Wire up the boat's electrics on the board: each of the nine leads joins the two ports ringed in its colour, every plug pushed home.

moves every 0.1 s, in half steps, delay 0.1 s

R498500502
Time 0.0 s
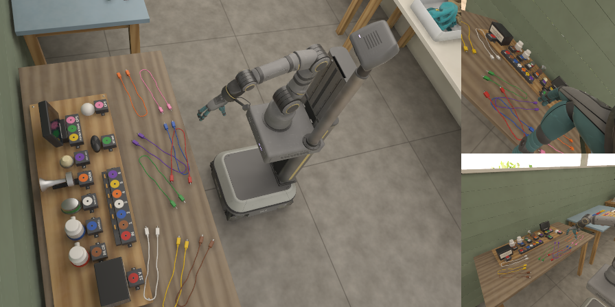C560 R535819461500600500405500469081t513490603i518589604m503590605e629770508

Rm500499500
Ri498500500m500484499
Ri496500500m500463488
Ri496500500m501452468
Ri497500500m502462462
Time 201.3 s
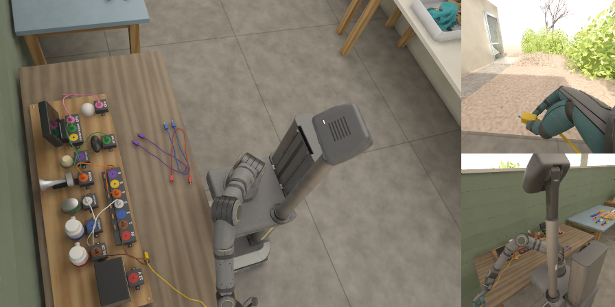C560 R591873266568573503504501400004t513528604i513550605m505538553e546791353

R550496450498496502500
R537496461498498502500
R522498476
hold
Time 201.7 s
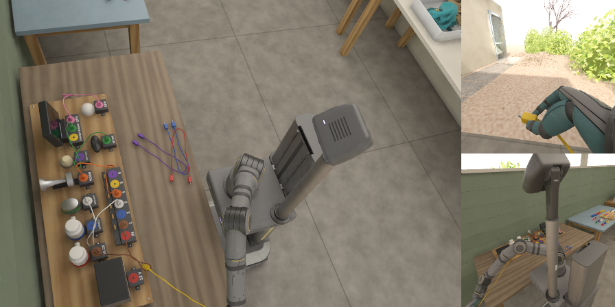C560 R600872257567574505507500400004t513528604i513550605m505538553e556797347

R502498498
hold
hold
hold
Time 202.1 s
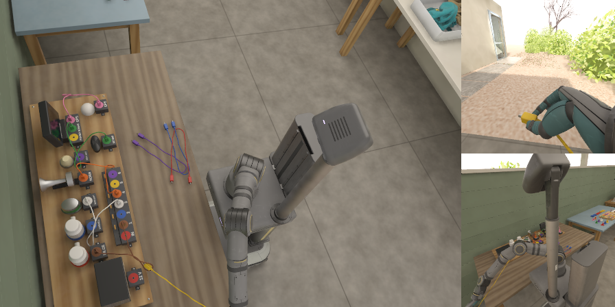C560 R601872256567574504506500400004t513528604i513550605m505538553e557798346

R487482512
R472464523500502500500
R451440536500508498500e477432540
R439424546500516498500
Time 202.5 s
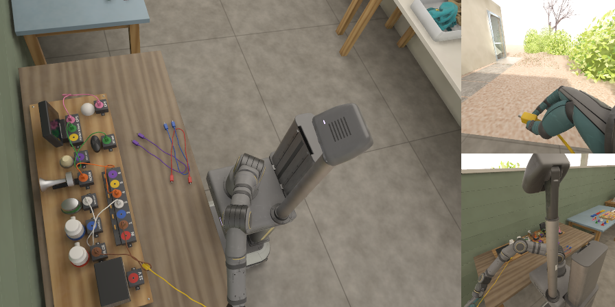C560 R598869258567574503505500400004t513528604i513550605m505538553e555795348

R429414552498520498500
R428410556498522498500
R426410555501522496500
R428410556501522496500
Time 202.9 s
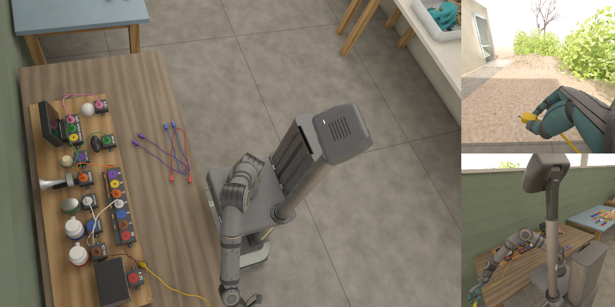C560 R585853267568573494492499400004t513528604i513550605m505538553e550779360

R428412556501522496500
R428412558500522498500
R426412557501522496500
R426414557501522496500
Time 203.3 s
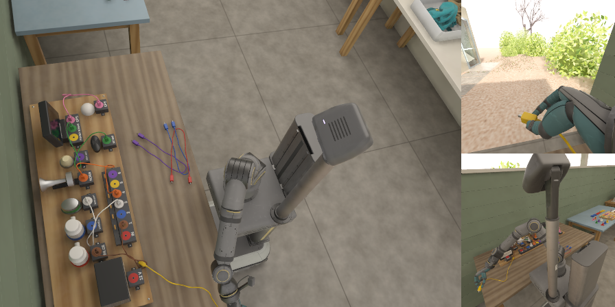C560 R572837277567572484478499403004t513528604i513550605m505538553e552766375

R426416557499522496500
R425416559498522498500
R423418561498522498500
R421420560500520498500
